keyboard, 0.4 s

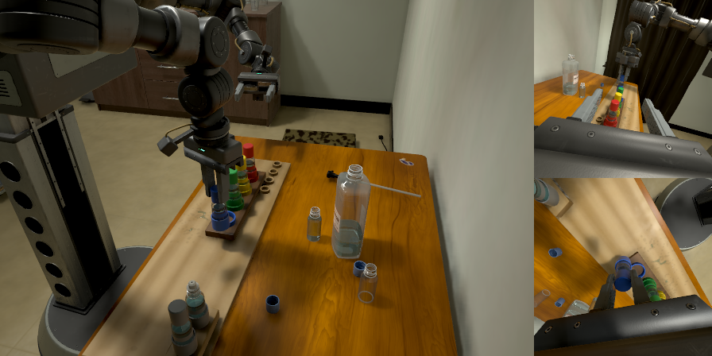R -106 448 632, 0 100 -1, -77 0 64, 25. L -44 390 979, -14 1 -99, -99 -1 14, 70. Base. Camera 590, -1 55 84, 100 2 0

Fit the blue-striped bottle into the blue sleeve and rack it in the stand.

R> d1 r1 w40 x15
